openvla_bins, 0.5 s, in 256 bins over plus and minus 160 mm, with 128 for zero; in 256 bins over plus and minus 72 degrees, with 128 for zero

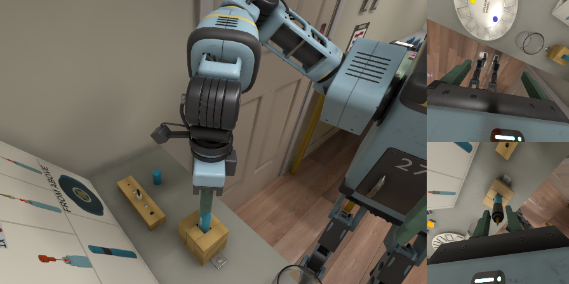R -14 107 472, -7 78 62, 1 -62 78, 34. L 284 138 273, -7 78 62, -80 -42 43, 110. Base. Camera 547, 7 -78 -62

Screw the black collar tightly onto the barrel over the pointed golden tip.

128 127 128 135 45 62 79 128 128 128 128 128 128 255 128 128 128
